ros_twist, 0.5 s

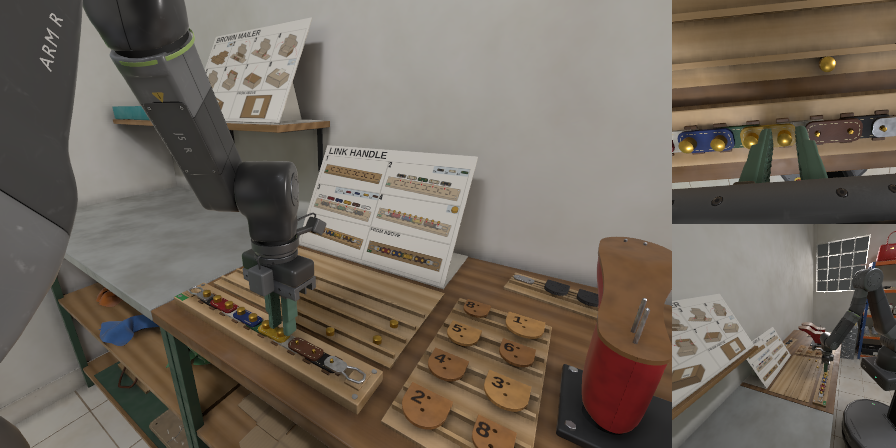R 464 -45 47, 0 0 -100, -45 -89 0, 22. Base. Camera 42 -203 381, 93 15 -35, 15 -99 -1

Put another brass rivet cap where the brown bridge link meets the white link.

twist: {linear: {x: 0.026, y: -0.175, z: 0.025}, angular: {x: 0.00, y: 0.00, z: 0.00}}
gripper: {position: 0.025}
cmd_vel: {linear: {x: 0.000, y: 0.000}, angular: {z: 0.000}}
